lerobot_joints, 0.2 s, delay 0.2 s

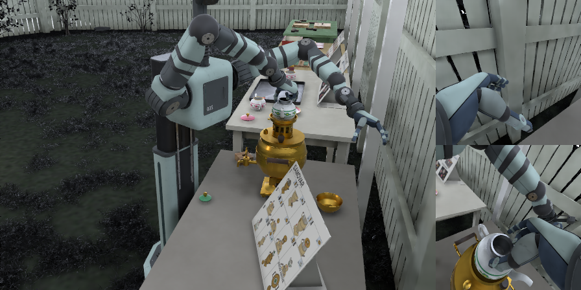R joints 149 -2 63 111 10 -9 7, 318 197 1106, -30 29 -91, 70 71 0, 43, tips 13 1 104, 13 77 105, 5 37 62, -8 34 56. L joints 121 48 42 94 10 7 -7, 655 211 1029, 31 -66 -69, -93 -35 -8, 81, tips 13 11 103, 18 -89 104, 4 -90 105, -10 -90 102. Torso joints 732. Base. Camera 1058 -1068 1611, -59 68 -44, 76 65 0
{"right_j1.pos": 148.8, "right_j2.pos": -1.7, "right_j3.pos": 63.0, "right_j4.pos": 111.4, "right_j5.pos": 9.6, "right_j6.pos": -9.0, "right_j7.pos": 6.8, "right_grip.pos": 54, "right_thumb_x.pos": 12.9, "right_thumb_y.pos": 1.1, "right_thumb_z.pos": 104.3, "right_index_x.pos": 12.7, "right_index_y.pos": 77.1, "right_index_z.pos": 105.1, "right_middle_x.pos": 5.0, "right_middle_y.pos": 36.6, "right_middle_z.pos": 62.4, "right_ring_x.pos": -8.4, "right_ring_y.pos": 34.0, "right_ring_z.pos": 55.6, "left_j1.pos": 121.1, "left_j2.pos": 47.7, "left_j3.pos": 42.0, "left_j4.pos": 93.8, "left_j5.pos": 9.8, "left_j6.pos": 7.3, "left_j7.pos": -7.4, "left_grip.pos": 100, "left_thumb_x.pos": 12.8, "left_thumb_y.pos": 10.9, "left_thumb_z.pos": 103.1, "left_index_x.pos": 17.7, "left_index_y.pos": -88.8, "left_index_z.pos": 104.0, "left_middle_x.pos": 3.8, "left_middle_y.pos": -90.3, "left_middle_z.pos": 104.7, "left_ring_x.pos": -10.3, "left_ring_y.pos": -90.0, "left_ring_z.pos": 102.1, "t1.pos": 731.6, "forward.pos": 0.0, "left.pos": 0.0, "turn_left.pos": 0.0}

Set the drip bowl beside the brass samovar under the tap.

{"right_j1.pos": 150.2, "right_j2.pos": 0.0, "right_j3.pos": 63.4, "right_j4.pos": 110.3, "right_j5.pos": 9.8, "right_j6.pos": -12.4, "right_j7.pos": 6.9, "right_grip.pos": 54, "right_thumb_x.pos": 12.8, "right_thumb_y.pos": 1.0, "right_thumb_z.pos": 104.2, "right_index_x.pos": 12.6, "right_index_y.pos": 77.2, "right_index_z.pos": 105.1, "right_middle_x.pos": 5.0, "right_middle_y.pos": 36.4, "right_middle_z.pos": 62.1, "right_ring_x.pos": -8.4, "right_ring_y.pos": 34.0, "right_ring_z.pos": 55.7, "left_j1.pos": 118.4, "left_j2.pos": 49.3, "left_j3.pos": 40.7, "left_j4.pos": 94.5, "left_j5.pos": 7.4, "left_j6.pos": 7.7, "left_j7.pos": -8.1, "left_grip.pos": 87, "left_thumb_x.pos": 12.9, "left_thumb_y.pos": -0.4, "left_thumb_z.pos": 104.3, "left_index_x.pos": 17.7, "left_index_y.pos": -78.3, "left_index_z.pos": 105.2, "left_middle_x.pos": 3.8, "left_middle_y.pos": -82.5, "left_middle_z.pos": 105.2, "left_ring_x.pos": -10.3, "left_ring_y.pos": -83.2, "left_ring_z.pos": 102.1, "t1.pos": 731.6, "forward.pos": 0.0, "left.pos": -0.1, "turn_left.pos": 0.0}
